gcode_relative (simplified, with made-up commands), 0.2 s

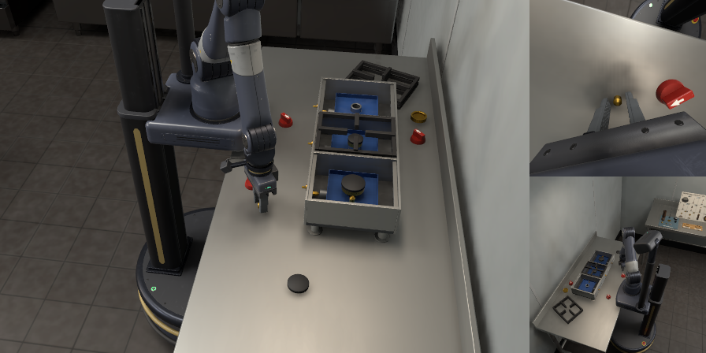R 232 -287 15, 1 0 -100, -51 86 0, 30. Base. Camera 410 -1354 1095, -11 73 -67, 99 15 0

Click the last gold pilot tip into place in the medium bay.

G91 G1 X0.0 Y0.0 Z0.0 A0.0 B0.0 C0.0 S0.0
